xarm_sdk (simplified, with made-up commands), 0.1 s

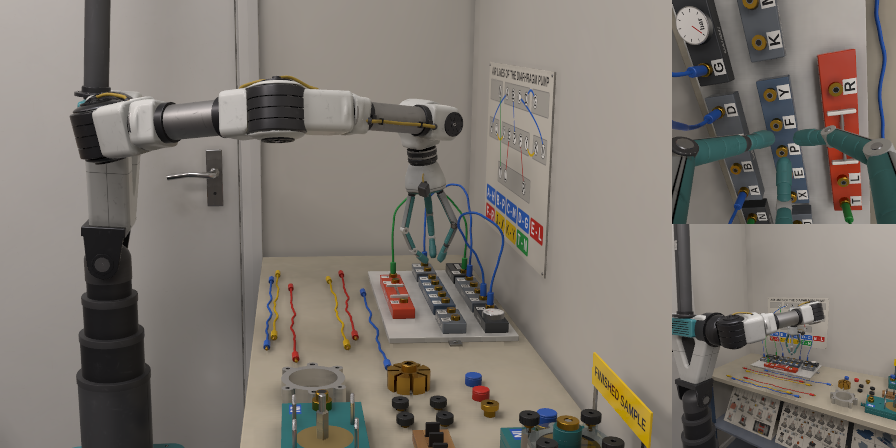R 695 -156 125, 14 10 -98, -75 66 -4, 21, tips 0 -17 199, 15 9 200, -15 9 199. Base. Camera 350 -1933 583, 8 97 -21, 100 -8 0
arm.set_servo_cartesian([694.6, -156.2, 124.7, -177.9, 9.8, -131.2])
arm.set_gripper_position(104)
arm.move_thumb(0.0, -17.0, 199.5)
arm.move_index(14.9, 8.5, 199.7)
arm.move_middle(-14.9, 8.6, 199.4)
base.move(0.0, 0.0, 0.0)

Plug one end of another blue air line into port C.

arm.set_servo_cartesian([674.8, -144.0, 122.6, -178.0, 13.2, -111.7])
arm.set_gripper_position(106)
arm.move_thumb(0.0, -16.7, 199.6)
arm.move_index(14.9, 8.4, 199.8)
arm.move_middle(-15.1, 8.9, 199.5)
base.move(0.1, 0.0, 0.0)
